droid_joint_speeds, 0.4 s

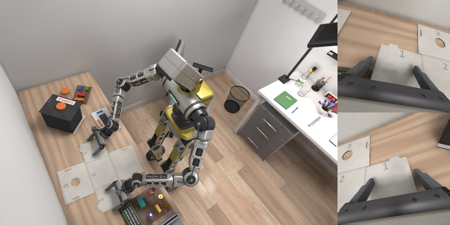R joints 54 27 -87 80 13 -54 -97, 580 -119 819, 71 1 -71, -4 -100 -5, 110. L joints 32 36 -48 80 21 -42 -138, 593 246 819, 71 -6 -70, -3 -100 5, 110. Torso joints 471. Base. Camera 688 622 2141, -42 -46 -78, -85 50 17

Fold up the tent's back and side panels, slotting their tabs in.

[0.00, -0.03, 0.00, 0.01, 0.00, -0.04, 0.01, 0.00, -0.03, -0.06, 0.06, 0.01, -0.05, -0.05, -0.02, 0.00, -0.001, 0.000, 0.000, 0.000]
